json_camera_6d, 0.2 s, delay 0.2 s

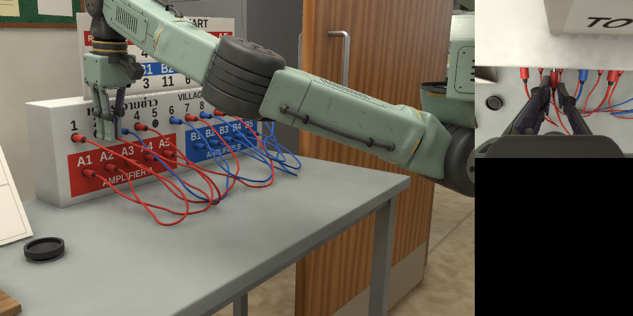R -246 -53 927, -7 95 30, 63 -20 75, 12. Base. Camera 324, -1 -97 -25
{"arm": {"position": [-0.246, -0.053, 0.927], "rotation": [-0.776, -0.240, 0.583, 0.627, -0.197, 0.754], "gripper": 0.012}, "base": [0.000, 0.000, 0.000]}

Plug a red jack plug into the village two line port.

{"arm": {"position": [-0.261, -0.056, 0.941], "rotation": [-0.772, -0.267, 0.577, 0.630, -0.196, 0.752], "gripper": 0.000}, "base": [0.000, 0.000, 0.000]}
